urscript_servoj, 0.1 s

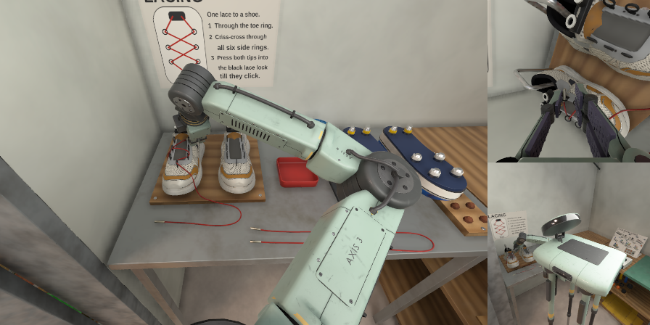R joints 65 95 -69 116 76 -82 -48, 783 -45 157, 61 2 -80, -78 -17 -60, 22. Torso joints 599. Base. Head -17 41. Camera 236 -25 517, 72 -22 -66, -29 -96 0
servoj([1.1317, 1.6666, -1.2052, 2.0289, 1.3191, -1.4379, -0.8367])
rq_move(208)
set_torso([0.599])
set_base([0.000, 0.000, 0.0000])
set_head([-0.2987, 0.7216])

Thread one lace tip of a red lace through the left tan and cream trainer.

servoj([1.1412, 1.6352, -1.1896, 2.0276, 1.3196, -1.4317, -0.6037])
